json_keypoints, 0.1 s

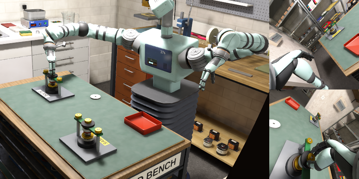R 563 -348 138, -1 -1 -100, 63 78 -1, 20, tips 13 24 104, 20 57 105, 6 57 105. L 397 459 282, 0 0 -100, -100 0 0, 81, tips 13 10 103, 18 -89 104, 3 -90 105. Camera 1548 995 767, -72 -57 -40, -64 76 7
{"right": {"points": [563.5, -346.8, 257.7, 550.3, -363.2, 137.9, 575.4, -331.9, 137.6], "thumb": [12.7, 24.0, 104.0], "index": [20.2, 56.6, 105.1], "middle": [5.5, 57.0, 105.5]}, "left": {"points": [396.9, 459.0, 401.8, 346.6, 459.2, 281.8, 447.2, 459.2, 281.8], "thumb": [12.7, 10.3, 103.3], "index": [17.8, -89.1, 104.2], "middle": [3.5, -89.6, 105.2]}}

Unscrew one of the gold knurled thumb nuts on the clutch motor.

{"right": {"points": [562.9, -347.7, 257.5, 559.7, -359.8, 137.5, 566.2, -335.4, 137.5], "thumb": [12.9, 33.7, 101.4], "index": [19.1, 50.3, 103.6], "middle": [5.4, 50.8, 103.3]}, "left": {"points": [397.1, 458.9, 401.8, 346.7, 459.1, 281.8, 447.3, 459.1, 281.7]}}
